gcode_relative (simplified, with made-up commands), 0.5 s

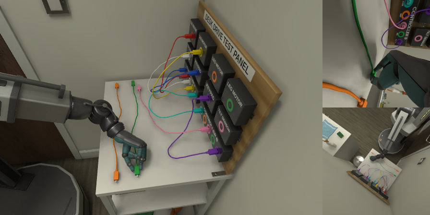R 648 110 14, 19 -74 -64, 96 26 -2, 0, tips 15 34 122, 16 60 122, 7 33 77, -8 29 70, -16 30 61. Base. Camera 758 -191 644, -7 69 -72, 99 13 2

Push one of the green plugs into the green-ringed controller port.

G91 G1 X0.4 Y0.9 Z39.8 A-2.3 B2.5 C7.3 S0.5
M100 (middle) 0.4 0.0 -3.8
M100 (ring) 0.2 -0.2 -3.1
M100 (little) -0.8 0.8 -1.2
